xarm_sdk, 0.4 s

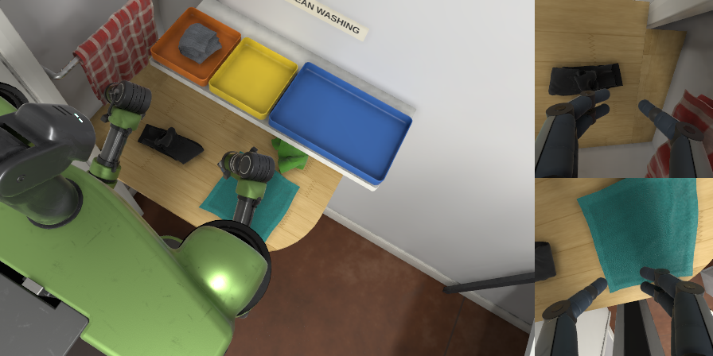R 400 -64 148, 0 0 -100, -17 -98 0, 45, tips 0 -32 146, 12 30 147, -12 30 147. L 402 332 196, 13 12 -98, 6 99 12, 39, tips 0 29 145, 12 -27 147, -12 -27 147. Base. Camera 16 -260 1284, 37 9 -93, 50 -86 11
right.set_servo_cartesian([400.1, -63.9, 147.7, 180.0, -0.2, -10.0])
right.set_gripper_position(301)
right.move_thumb(0.0, -31.7, 145.6)
right.move_index(11.5, 30.0, 146.6)
right.move_middle(-11.5, 30.2, 146.8)
left.set_servo_cartesian([401.6, 331.7, 195.6, 172.8, 7.2, 175.9])
left.set_gripper_position(263)
left.move_thumb(0.0, 28.9, 145.1)
left.move_index(11.5, -27.3, 146.6)
left.move_middle(-11.5, -27.1, 146.7)
base.move(0.0, 0.0, 0.0)

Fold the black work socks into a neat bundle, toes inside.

right.move_thumb(0.0, -31.8, 145.6)
right.move_index(11.5, 30.3, 146.7)
right.move_middle(-11.5, 30.5, 146.8)
left.set_servo_cartesian([420.3, 319.9, 134.6, 176.3, 4.9, 182.5])
left.set_gripper_position(202)
left.move_thumb(0.0, 27.1, 145.8)
left.move_index(11.5, -26.3, 146.7)
left.move_middle(-11.5, -25.6, 146.8)
base.move(0.2, 0.0, 0.0)
